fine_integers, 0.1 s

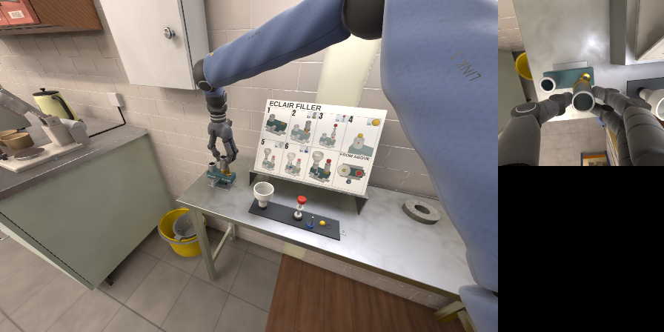R 770 197 159, 0 0 -100, -42 -91 0, 27, tips 0 -24 176, 15 27 178, -15 23 177. Camera 146 9 563, 82 9 -57, 11 -99 0
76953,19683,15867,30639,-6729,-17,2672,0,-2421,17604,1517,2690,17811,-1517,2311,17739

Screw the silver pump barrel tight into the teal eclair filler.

76626,19746,15467,30682,-6792,14,1194,0,-1215,17191,1517,1548,17451,-1517,1493,17498
